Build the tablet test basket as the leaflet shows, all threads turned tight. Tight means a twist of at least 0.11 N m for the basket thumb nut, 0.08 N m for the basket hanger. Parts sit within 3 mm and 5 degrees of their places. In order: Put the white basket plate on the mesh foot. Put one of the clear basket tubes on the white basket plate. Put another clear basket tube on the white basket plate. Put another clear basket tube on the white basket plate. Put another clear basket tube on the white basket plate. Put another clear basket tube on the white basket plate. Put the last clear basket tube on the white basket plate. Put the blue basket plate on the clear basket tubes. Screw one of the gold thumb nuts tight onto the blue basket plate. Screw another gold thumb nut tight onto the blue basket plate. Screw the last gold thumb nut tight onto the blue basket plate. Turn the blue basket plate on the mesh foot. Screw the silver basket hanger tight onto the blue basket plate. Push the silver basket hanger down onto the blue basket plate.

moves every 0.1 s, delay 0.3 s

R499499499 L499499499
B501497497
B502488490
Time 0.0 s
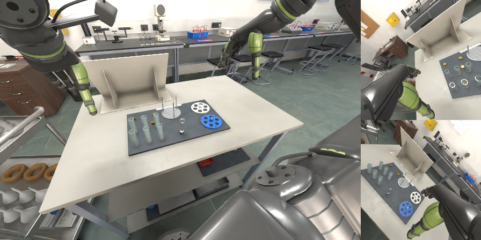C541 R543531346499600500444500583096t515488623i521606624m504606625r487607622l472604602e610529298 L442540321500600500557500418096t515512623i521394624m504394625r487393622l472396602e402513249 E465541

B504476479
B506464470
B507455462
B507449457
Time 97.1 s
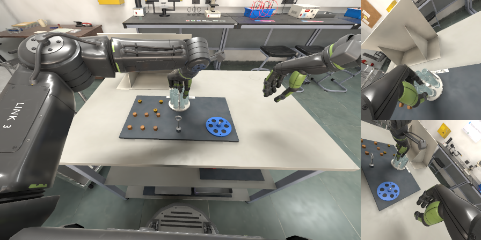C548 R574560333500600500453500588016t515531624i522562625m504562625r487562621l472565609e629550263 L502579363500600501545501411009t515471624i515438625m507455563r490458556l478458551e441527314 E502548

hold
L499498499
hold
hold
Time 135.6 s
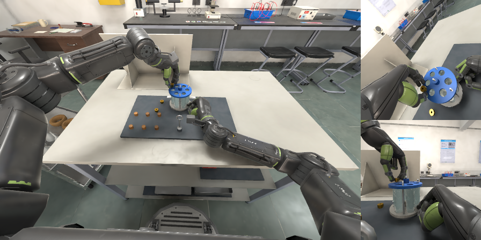C548 R511599364449558564534446577000t521544581i517551625m506543574r490541566l478539560e598595286 L491575377504600508453509412020t515471624i523436625m506435625r490460563l479462558e415541312 E502548

L503501503499448500500
L503501503499448501500
L502502503499449501500t500496500i500504500m500504500
L502503502499454501500e557500499
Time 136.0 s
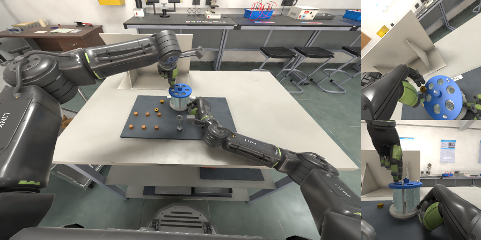C548 R511599364449558564534445576000t521544581i517551625m506543574r490541566l478539560e598595286 L491575377499600509524509403020t515471624i523436625m506435625r490460565l478461560e430535316 E502548

L503502502499460501500t500501500i500504500m500504500
L503501502499468501500t500502500i500504500m500504500
L502502502499483500500i500504500m500504500
Li500504500m500499500
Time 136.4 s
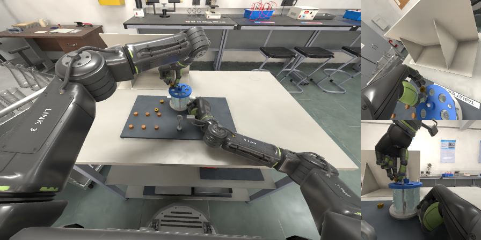C548 R511599364449558564534445576000t521544581i517551625m506543574r490541566l478539560e598595286 L491575377493600506582509444016t515469624i523439625m506438625r490460566l478461560e453535317 E502548

Ri499501500 Lt500497500i500500499m500501500
Lt500492498i500502499m500503499r500499499l501499499
Lt501487496i499505498m500506497r500500497l501500497
Lt501486496i499506498m499507497l501499497
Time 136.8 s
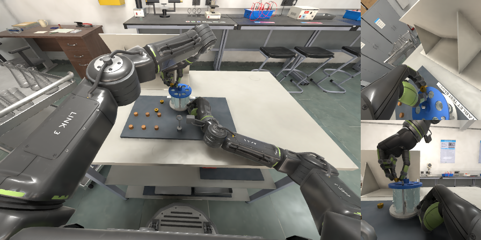C548 R511599364450558564534445576000t521544581i517551625m506543574r490541566l478539560e598595286 L491575377492600503595508470014t515471624i524442625m506441625r490460566l478461560e466537316 E502548

L502502503t501489496r500500497
Lt501488497i499506498r500500497l501500497
Li499506498m500507497l500500498
L502501502t502488496i498507498r500500497l500500498
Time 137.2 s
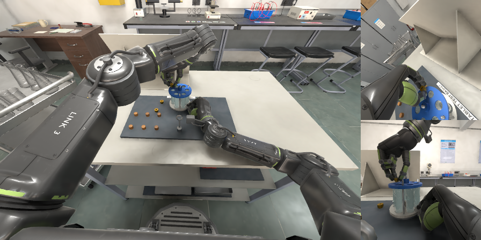C548 R511599364450558564534445576000t521544581i517551625m506543574r490541566l478539560e598595286 L491575377492600503595508470009t515467623i524443625m506441625r490460563l479461557e466537316 E502548

Lt502487496r500499497l500500498
Lt502486495i498508497m500508497l500499498
L502501503500511501500t501486496r500499498l500499498
L502501503500526500500l500499498
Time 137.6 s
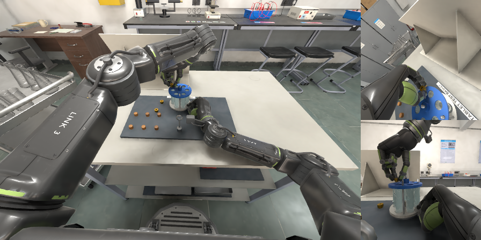C548 R511599364450558564534445576000t521544581i517551625m506543574r490541566l478539560e598595286 L491575377492600503595508470008t515466624i524443625m506442625r490460560l479460555e466537316 E502548

L502501502499535500500e451490504
L501501502499541500500r499499499l500499499
L501501502499547500500
Ri500501500 L501501502500551499500e441500495
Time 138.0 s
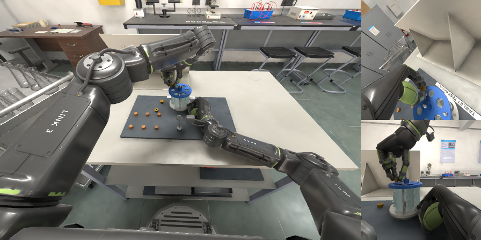C548 R511599364450558564534445576000t521544581i517551625m506543574r490541566l478539560e598595286 L491575377492600505588509453008t516466624i523443625m506442625r490459557l478459552e458536317 E502548

L501501502500552499500t500485495r500499499
L501501502500552500500e449507489
L501501502500551500500
L501501503499548500500
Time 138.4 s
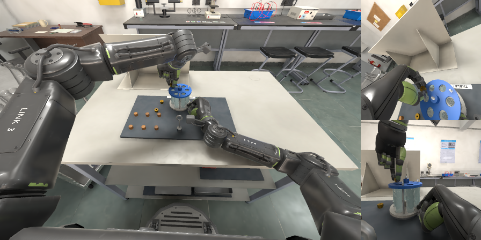C548 R511599364450558564534445576000t521544581i517551625m506543574r490541566l478539560e598595286 L491575377496600508540509409008t516466624i523443625m506443625r490458557l478458551e435534317 E502548

L502501504499545499500
L502502504500543499500
L501502504500541499500
Ri499501499 L501502503500542500500t500489497i499506498m500505498
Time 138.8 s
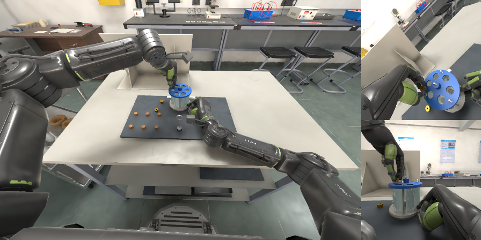C548 R511599364450558564534445576000t521544581i517551625m506543574r490541566l478539560e598595286 L491575377502600508467509406008t516466624i523443625m506443625r490458556l478458551e417538312 E502548

L501501504500543500500t500496499i500502499m500502499
L501502504500544500500t500501500i500499500m500499500
L502502503500532500500t500503500i500497500m500497500
L502502502500514500500t499504500i500496500m500496500
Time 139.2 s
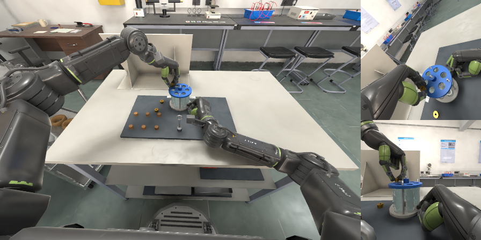C548 R511599364450558564534445576000t521544581i517551625m506543574r490541566l478539560e598595286 L491575377507600505418509443008t516466624i523443625m506443625r490458556l478458551e415546313 E502548

L502502502500490501500i500497500
L501502503500469501500m500498500
L501500503500458500500t499500500i500498500m500497500r500500503l501502502
L502500502500457500500i500497500r500501504l501502503
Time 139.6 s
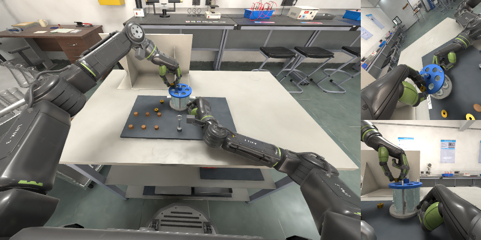C548 R511599364450558564534445576000t521544581i517551625m506543574r490541566l478539560e598595286 L491575377509600502402509484015t516470624i524440625m506440625r490458556l478458551e424549316 E502548

L503500501500457500500r500503504l500502505
L503501502500457500500r500501505
L503501503500457500500l500500502e510481502
L503501503499454500500r500500504l501500502
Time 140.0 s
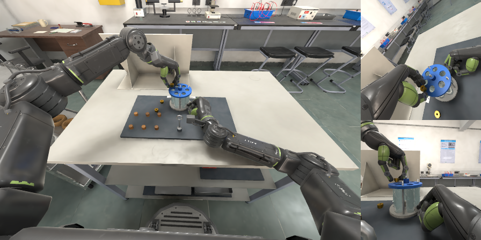C548 R511599364450558564534445576000t521544581i517551625m506543574r490541566l478539560e598595286 L491575377506600506423509436019t515471624i524437625m506436625r490458558l479460553e414546312 E502548

L503500503499451500500r500500502
L503501503500449500500r500500502l501500502e542485510
L503501503500448501500l500500502
L502501503499448501500r500500501
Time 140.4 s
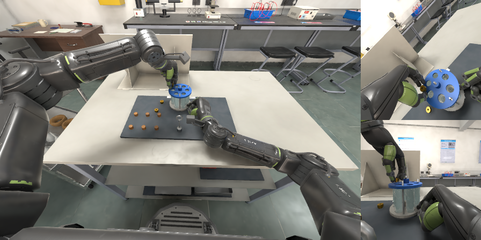C548 R511599364449558564534445576000t521544581i517551625m506543574r490541566l478539560e598595286 L491575377502600509478509403020t515471624i524436625m506436625r490459564l478461557e418538313 E502548

L502501503499447501500t500499500m500501500
L502502502499451501500t500495500i500504500m500505500e558502501
L503502502499458501500
L503502502499463501500t500495500i500504500m500505500
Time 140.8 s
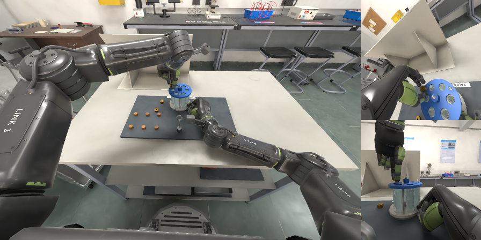C548 R511599364449558564534445576000t521544581i517550625m506543574r490541566l478539560e598595286 L491575377496600508550509414020t515471624i524436625m506436625r490459566l478461559e438534317 E502548

L502503502499475500500t500501500i500504500m500505500
Li500504500m500505500
L502502503500498500500t501495499i499501500m500501499
Lt501487496i499503498m500503497r500500498l501500498
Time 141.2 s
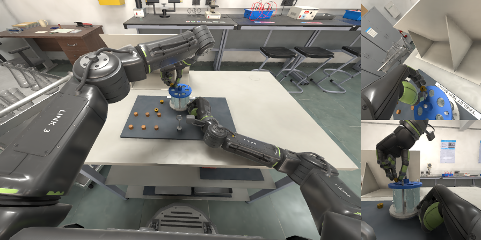C548 R511599364449558564534445576000t521544581i517550625m506543574r490541566l478539560e598595286 L491575377492600504592509462013t515468625i524439625m506440625r490459566l478461559e462536316 E502548

Lt502481494i498506497m499506496r500500497
L502501503499512501500i499508497m499508496l501500497
L501501504499527500500t502485495r500500497e462491506
L501501504500536500500r500500497l501500497e449489504
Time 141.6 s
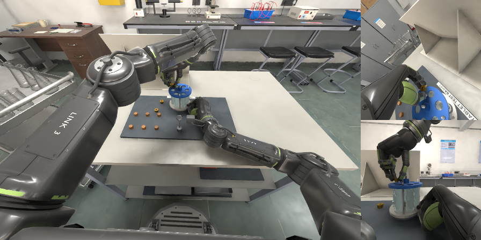C548 R511599364450558564534445576000t521544581i517550625m506543574r490541566l478539560e598595286 L491575377492600503595509471010t515467624i524440625m506442625r490459565l479461559e466537316 E502548

L501501503500543500500
Ri499502500 L501500502500549500500t500485495m500506497r500500497l500500498
L501500502499552499500l500500498
L501501502499552499500e444503491
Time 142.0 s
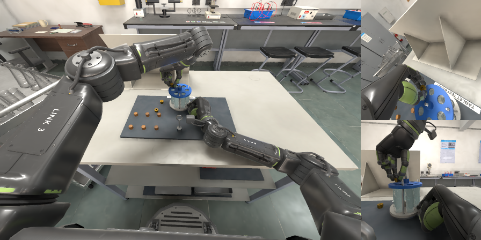C548 R511599365449558564534445576000t521544581i517550625m506543574r490541566l478539560e598595286 L491575377493600505581509442008t516465624i524442625m506443624r490460562l479461556e453535317 E502548

L501501502500552500500r500499498l500499498
L501500502500551500500
L501500503500548499500
L501501503500545499500t499486495r499499499l500499499
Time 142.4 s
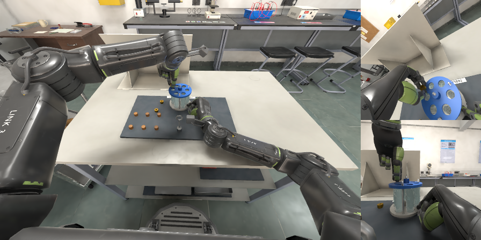C548 R511599364450558564534445576000t521544581i517551625m506543574r490541566l478539560e598595286 L491575377498600508520509402008t516465624i524441625m506443624r490460559l479461553e429535316 E502548

L501501503500543500500
L501501503500542500500
L501501503500542500500t500490497i499505498m500505498
L502501503500543500500t500497499i500501499m500502499
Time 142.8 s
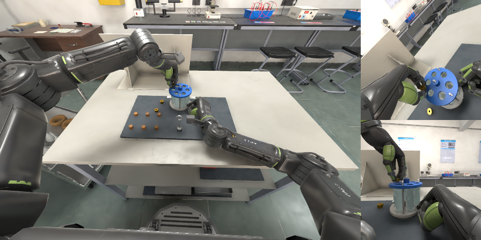C548 R511599364450558564534445576000t521544581i517551625m506543574r490541566l478539560e598595286 L491575377504600508451509413008t515465624i524441625m506442624r490459557l479460552e414541312 E502548

L502501503500543500500t500501500i500499500m500499500
L502501502500531499500t500503500i500497500m500496500
L502502501500512500500t500503500i500496500m500496500
L501502502500488501500i500497500
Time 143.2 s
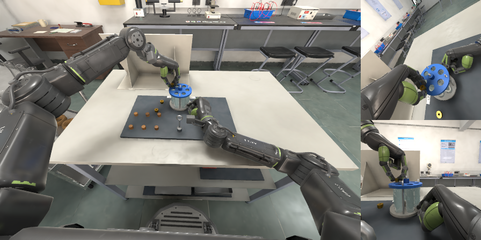C548 R511599364450558564534445576000t521544581i517551625m506543574r490541566l478539560e598595286 L491575377508600504410509458008t515465624i524441625m506442625r490458557l478459551e418548314 E502548

L501501503499467501500
L501501503499458501500t500501500m500499500r500500502l500501502
L503501502500458500500i500499500m500498500r500501504l501503503
L503500502500458500500t500502500l501501505
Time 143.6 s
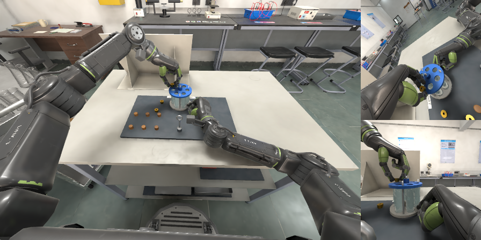C548 R511599364450558564534445576000t521544581i517551625m506543574r490541566l478539560e598595286 L491575377509600503403509476016t515469624i524437625m506438625r490458557l478459551e422549315 E502548

L503500502500457500500i499499501m501498501r500501506
L503501502500456500500l500500502e512480503
L503501503500453500500r500500504l500500502
L503501503500450500500r500500502
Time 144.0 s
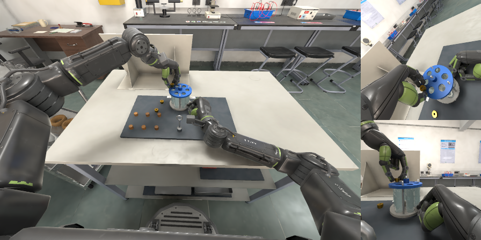C548 R511599364450558564534445576000t521544581i517551625m506543574r490541566l478539560e598595286 L491575377506600507435509424018t515470624i524436625m506436625r490459560l479461554e414544312 E502548

Ri499501500 L503501503499449500500l500500502e545486511
L502500503499448500500r500500501
L502501503499447501500l501500502
L503502503499448501500t500499501i500503500m500503500
